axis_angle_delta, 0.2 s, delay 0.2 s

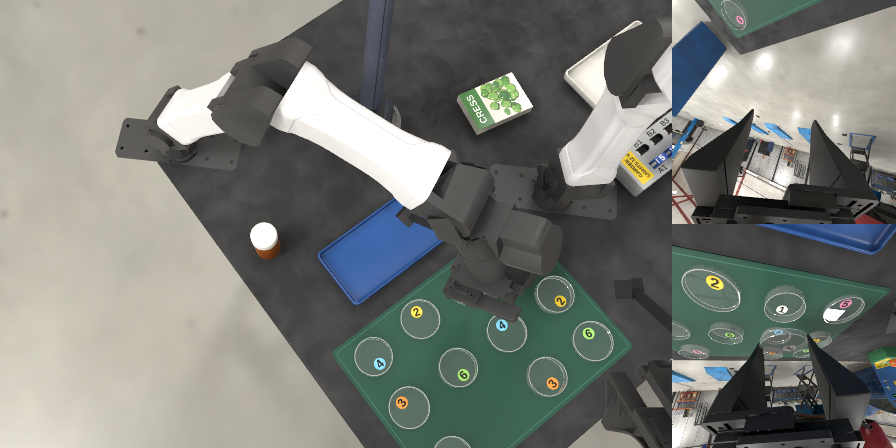R 242 183 65, 21 43 -88, -93 38 -3, 57. L 407 343 219, 62 -5 -78, -14 97 -18, 75. Camera 472 20 974, -30 -5 -95, -14 99 -1

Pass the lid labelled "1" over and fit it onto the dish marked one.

right position: 0.1 0.3 -0.1; rotation: 0.87 -0.44 0.21 0.7; gripper: 5.5
left position: 0.0 0.0 0.0; rotation: 0.98 0.01 0.18 0.1
